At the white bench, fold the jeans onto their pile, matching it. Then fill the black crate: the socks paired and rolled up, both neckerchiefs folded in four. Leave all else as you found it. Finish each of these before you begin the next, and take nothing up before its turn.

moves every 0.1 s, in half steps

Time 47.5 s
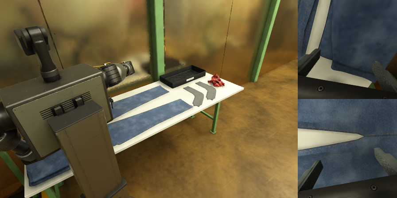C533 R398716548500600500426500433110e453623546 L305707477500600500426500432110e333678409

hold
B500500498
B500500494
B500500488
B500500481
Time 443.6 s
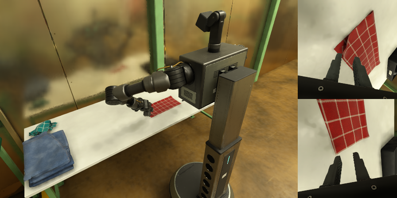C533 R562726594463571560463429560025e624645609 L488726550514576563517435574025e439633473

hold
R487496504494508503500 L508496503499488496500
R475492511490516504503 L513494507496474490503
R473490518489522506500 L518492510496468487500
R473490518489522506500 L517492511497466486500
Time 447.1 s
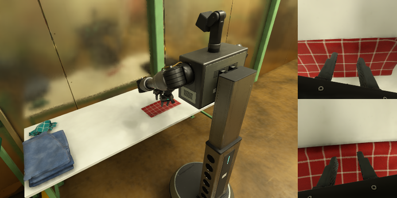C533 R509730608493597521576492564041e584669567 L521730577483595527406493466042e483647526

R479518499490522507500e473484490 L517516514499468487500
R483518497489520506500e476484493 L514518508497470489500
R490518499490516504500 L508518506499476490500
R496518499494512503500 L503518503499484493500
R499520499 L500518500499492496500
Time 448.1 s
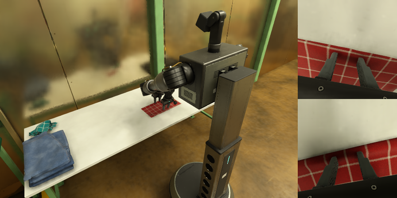C533 R505740608491598515585500553041e577663566 L524740578486597522415500447042e488653525

R500514500 L500514500
hold
hold
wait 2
R500502500500500500496 L500502500500500500495
hold
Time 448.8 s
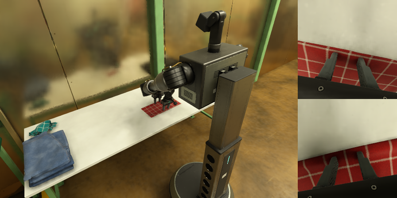C533 R505741608491598515585500553041e576662567 L524741578486597522415500447042e489654524

hold
hold
hold
hold
R501502501500500500495 L499502499500500500495
hold
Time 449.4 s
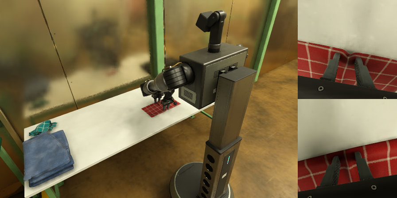C533 R505741608491598515585500553032e576662567 L524741578486597522415500447032e489654524

hold
hold
R501502499500500500495 L500502500500500500496
hold
hold
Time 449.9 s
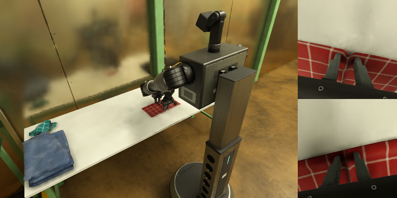C533 R505741608491598515585500553027e576663566 L524741578486597522415500447028e488654524

hold
R500502500500500500496 L500502500500500500495
hold
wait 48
R500502500500500500495 L499502501500500500495
hold
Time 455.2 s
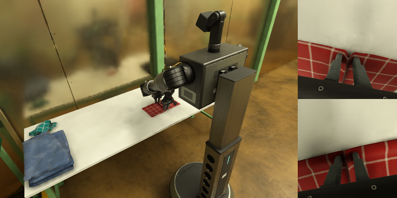C533 R505741608491598515585500553022e576663566 L524741578486597522415500447019e488654524

hold
hold
R500502500500500500495 L500502500500500500495
hold
hold
hold
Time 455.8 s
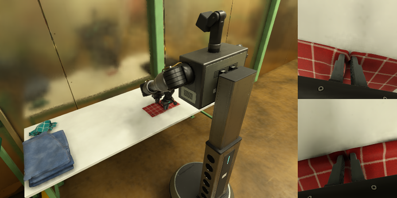C533 R505741608491598515585500553014e576663566 L524741578487597522415500447014e488654524

R501502501500500500496 L500502500499500501496
hold
R500502500500500500497
hold
L499502499500500500497
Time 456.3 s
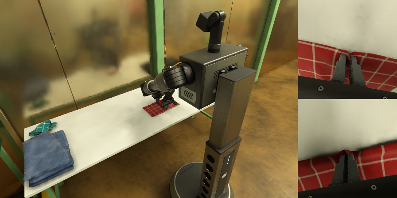C533 R505741608491598515585500553004e576663566 L524741578486597522415500447004e489654525

hold
L499502499500500500504
L500502500
R500502500500500500495 L500502500500500500495
hold
hold
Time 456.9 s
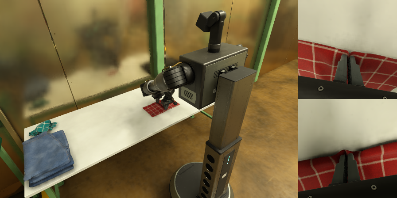C533 R505741608491598515585500553002e576663566 L524741578486596522415500447003e489654524

hold
hold
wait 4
R501478501500504500500 L499480499500502500500
R501456501500506500500 L497456497500506500500
R503442503500508500500 L496442499500508500500e479468510
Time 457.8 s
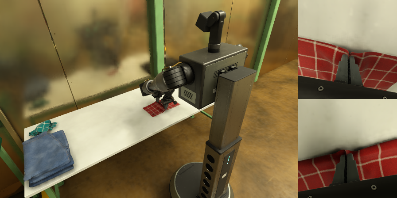C533 R506737608491598515586500551002e578665566 L523737578486596523414500449002e487653524

R504442501500508500500 L497444497500508500500
R504446501500508500500 L496448499500508500500
R503448503500508500500 L496450499499508499500e482462513
R504450504499510499500 L494450500497508500500e482450518
R506452503499510499500 L494452497499510501500e483446520
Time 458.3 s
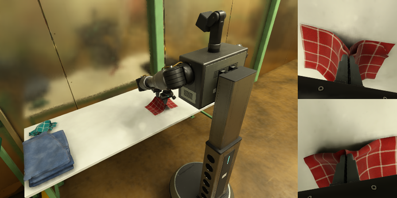C533 R507723608492598516590500544002e580667566 L522723578488596524411500455002e482643528

R506456503499510501500 L496454496499512501500e483442520
R507458501499514504500 L493456496497514503500e484440518
R508458503497518506500 L490458496497518506500e492438520
R510460504496522507500 L489460497494522508500e494436520
R510462507496524510500 L486462497494524508500e497432520
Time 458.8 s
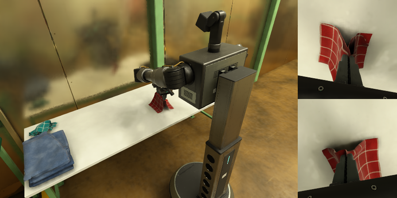C533 R509712609490598515595505532002e581669564 L520712577488596524405496468002e479628532

R511464506496526510500 L484462499496524510500e499430518
R514464506496526510500 L484462499496526510500e497432514
R514464506496524510500 L482462499494526511500e501436513
R514464506496524510500 L480464500493524510500e501438510
R514466506496524510500 L480466500493524510500e501444507
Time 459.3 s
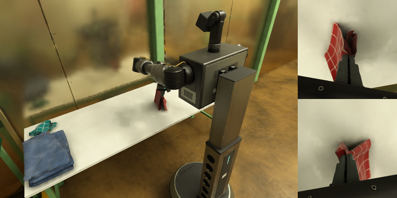C533 R512703611484598514598515510002e583671562 L516703576484596523401486490002e478611536

R517468506496526510500 L482468501496524510500e503444506
R517470506496524507500e504506496 L480470503496524510500e504444504
R516470504496524507500e506508500 L480470503496524510500e503450503
R514470503496524510500e507506501 L482468504494524511500
R514472503496526510500 L483470506496526510500
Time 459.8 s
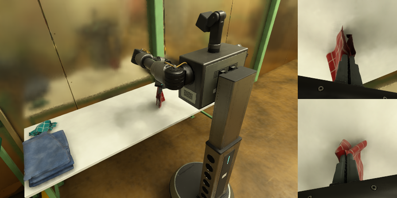C533 R516695612479597514597523487002e585673562 L511695577480595523403477512002e479598537

R513472501499526510500 L484472507496526510500
R513474501499526510500 L486474509499526510500
R513474499501528510500 L487474510501528510500
R513474499501528510500 L486474511504530507500
R514476497501528510500 L486474511504530507500
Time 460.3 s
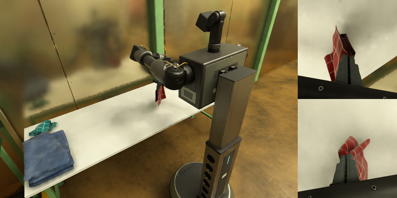C533 R519688612474595519588531465002e588675562 L507688580479594528411470535002e477592535

R514476497501528510500 L487476513504530507500
R516476496501528510500 L486476514503530508500
R518476496501528510500 L486476514504530510500
R517478494501530510500 L487476516506530508500e476492482
R517480494500530508500 L487478516506530508500e475494480
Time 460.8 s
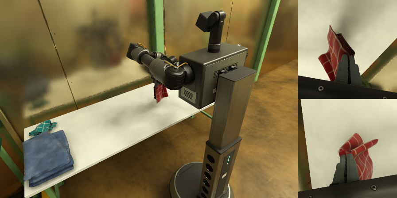C533 R523682611472592528573539445002e594677565 L504682584481591537426462555002e472588531

R517480491500528508500 L484480516504530507500e477488480
R517480491500528511500 L484480518504530507500e480484480
R518480490501528510500 L486480517503530508500e476490479
R518482490501528510500 L487482516504530510500e476494479
R518484490501528510500 L487482516504528507500e482490482
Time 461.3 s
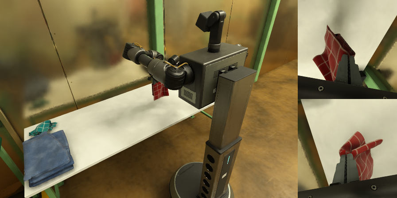C533 R528677608472589536554546429002e600677570 L500677588485588545446455571002e467585526

R511490494500518506500 L490490510503518506500e487494487
R504494499
hold
R501502501500500500500
hold
